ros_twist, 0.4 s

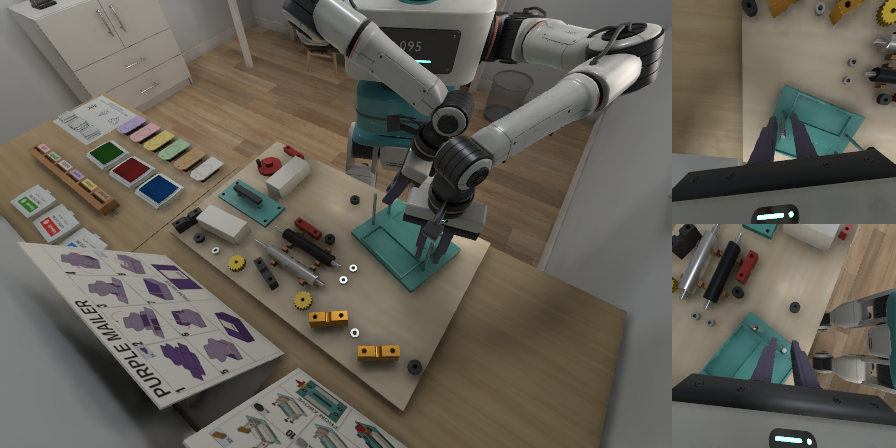R 384 5 109, -5 -34 -94, -99 16 0, 26. L 534 103 106, 0 0 -100, -16 -99 0, 26. Base. Camera 895 16 681, -56 -17 -81, -22 97 -5

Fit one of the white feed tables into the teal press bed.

right_twist: {linear: {x: -0.002, y: -0.008, z: 0.122}, angular: {x: 0.00, y: 0.00, z: 0.00}}
right_gripper: {position: 0.026}
left_twist: {linear: {x: 0.000, y: 0.009, z: 0.111}, angular: {x: 0.00, y: 0.00, z: 0.00}}
left_gripper: {position: 0.026}
cmd_vel: {linear: {x: 0.000, y: 0.000}, angular: {z: 0.000}}
